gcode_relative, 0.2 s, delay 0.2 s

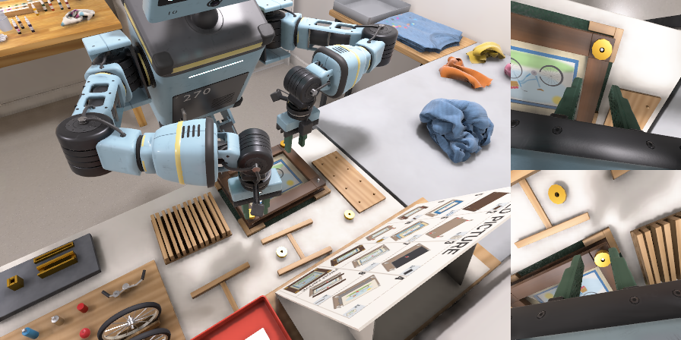R 547 -97 83, -1 1 -100, -25 -97 0, 36. L 407 123 82, -1 0 -100, 1 100 0, 39. Base. Camera 904 -303 706, -57 33 -75, 52 86 -1

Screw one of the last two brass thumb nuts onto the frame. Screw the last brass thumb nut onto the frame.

T1 G91 G1 X18.9 Y3.9 Z0.0 A-0.2 B-0.4 C21.0 S36.3
T2 G91 G1 X40.7 Y2.8 Z0.0 A-0.1 B0.0 C16.9 S38.7
